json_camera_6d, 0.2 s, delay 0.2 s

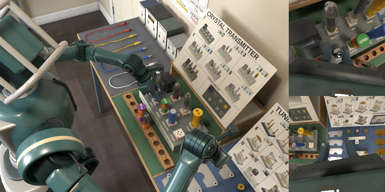R 232 179 907, 44 28 85, 60 61 -52, 48. L 67 -3 1286, 53 62 58, -19 75 -63, 28. Base. Camera 1080, 0 -65 -76
{"right": {"position": [0.232, 0.179, 0.907], "rotation": [0.667, -0.738, -0.101, 0.599, 0.612, -0.517], "gripper": 0.048}, "left": {"position": [0.067, -0.003, 1.286], "rotation": [0.822, -0.223, -0.523, -0.195, 0.754, -0.628], "gripper": 0.028}, "base": [0.000, 0.000, 0.000]}

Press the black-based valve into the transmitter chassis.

{"right": {"position": [0.233, 0.179, 0.909], "rotation": [0.668, -0.737, -0.100, 0.599, 0.612, -0.517], "gripper": 0.048}, "left": {"position": [0.067, 0.003, 1.293], "rotation": [0.835, -0.214, -0.507, -0.194, 0.747, -0.635], "gripper": 0.020}, "base": [0.000, 0.000, 0.000]}
